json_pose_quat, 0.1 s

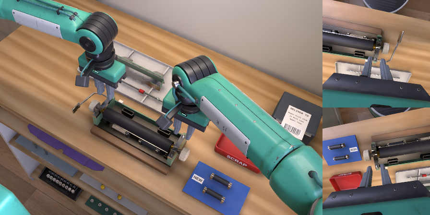R 520 -237 111, -1 0 -100, -2 100 0, 22. L 517 1 109, 0 0 -100, -1 100 0, 22. Base. Camera 102 -382 812, 52 27 -81, 51 -86 5
{"right": {"position": [0.520, -0.237, 0.111], "rotation": [0.005, 0.010, -1.000, -0.001], "gripper": 0.022}, "left": {"position": [0.517, 0.001, 0.109], "rotation": [0.001, 0.006, -1.000, 0.001], "gripper": 0.022}, "base": [0.000, 0.000, 0.000]}

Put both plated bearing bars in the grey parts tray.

{"right": {"position": [0.521, -0.237, 0.108]}, "left": {"position": [0.517, 0.001, 0.107]}}
